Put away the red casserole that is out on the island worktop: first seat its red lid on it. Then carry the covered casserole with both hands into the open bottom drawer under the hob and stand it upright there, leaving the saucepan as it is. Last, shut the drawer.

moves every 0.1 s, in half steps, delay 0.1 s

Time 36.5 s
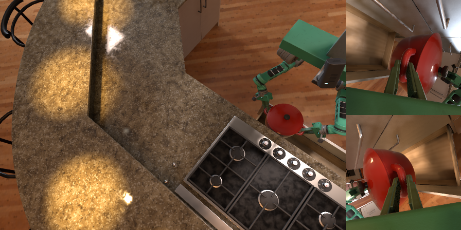C568 R617927409526569433445568549017e677903502 L666926367430569515444432548017e749904440

R497528497e501540498 L498532499e498540501
R499530496e501542498 L498532499e498540501
R499530498e501542498 L498532499e498540499
R499528496e501540498 L498530499e498540499
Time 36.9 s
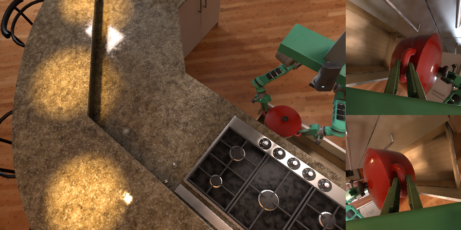C568 R617936409526569433445568549017e677912502 L666935367430569516444432548017e749913440

R499526496e499540498 L498528499e498540499
R499520496e499538496 L497522497e496540499
R497512497e499532496 L497514497e497534497
R497506497e499522496 L497508497e498522499
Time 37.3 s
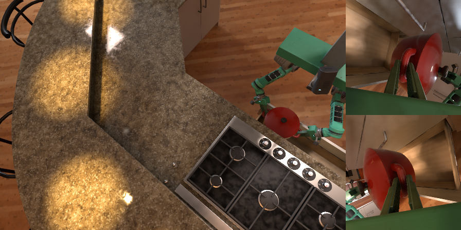C568 R617944409526569433445568549017e677921502 L666943367430569516444432548017e749922440

R497498497e499512498 L498502499e498510501
hold
hold
hold
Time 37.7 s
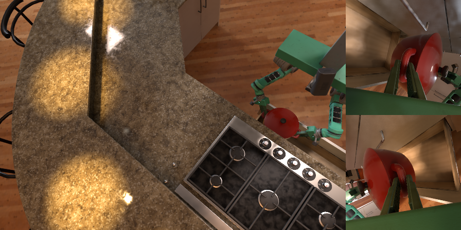C568 R617946409526569433445568549017e677924502 L666946367430569516444432548017e749925440

R498492494 L499494496
R504510491e499508504 L504512491e491508504
R510530485 L509534487
R517556479 L518560481
